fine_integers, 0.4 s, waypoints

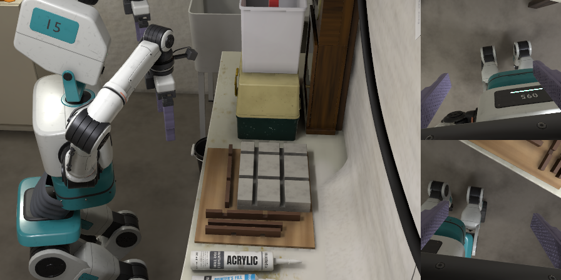R 304 -216 1125, 0 0 -100, 0 -100 0, 128. L 292 92 1194, 0 0 -100, 0 -100 0, 128. Base. Camera 153 -1475 2055, 17 77 -62, 97 -23 -2
30392,-21639,112473,-31414,5,15,12800,29161,9242,119424,31383,34,4,12800,0,0,0

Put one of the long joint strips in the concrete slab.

30332,-21634,112491,-31410,8,-11,12800,29050,9327,119435,31393,30,11,12800,3993,394,1734
